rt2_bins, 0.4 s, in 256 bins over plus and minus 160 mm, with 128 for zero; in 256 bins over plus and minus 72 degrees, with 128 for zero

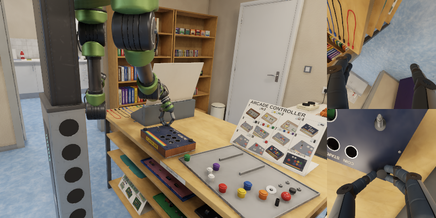R 525 192 875, 0 0 -100, -45 89 0, 16, tips 0 -19 143, 12 14 146, -12 14 146. L 166 596 940, 16 53 -83, -85 -36 -39, 126, tips 0 75 145, 12 -74 147, -12 -74 147. Base. Camera -236 -837 1366, 55 78 -29, 82 -57 4

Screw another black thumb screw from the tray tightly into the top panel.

0 128 128 128 128 128 212 218 128 127 128 128 129 128 128 129 128 128 128 128 128 128 128 0 128 128 128 128 128 128 128 128 128 128 128 128
